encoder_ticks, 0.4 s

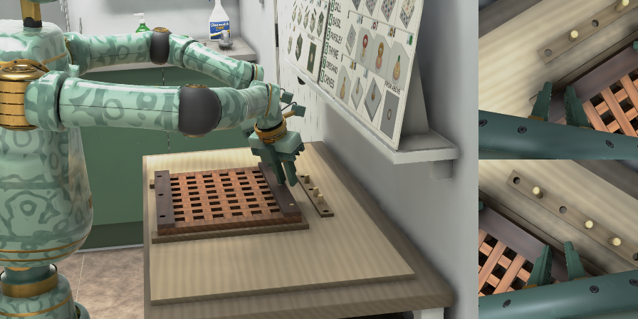R joints 92 15 -96 78 98 -72 40, 587 -4 62, 26 26 -93, 71 -71 0, 21. L joints 97 37 -102 88 105 -66 25, 587 152 62, 25 -26 -93, -71 -71 0, 21. Torso joints 305. Base. Camera 300 -1679 606, 10 95 -28, 99 -12 -5
3098,2224,960,2932,3165,1225,2509,21,3149,2468,887,3048,3240,1300,2332,21,305,0,0,2048

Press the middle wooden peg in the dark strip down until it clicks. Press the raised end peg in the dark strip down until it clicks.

3101,2222,959,2932,3170,1217,2512,21,3154,2467,885,3050,3244,1292,2337,21,304,0,0,2048
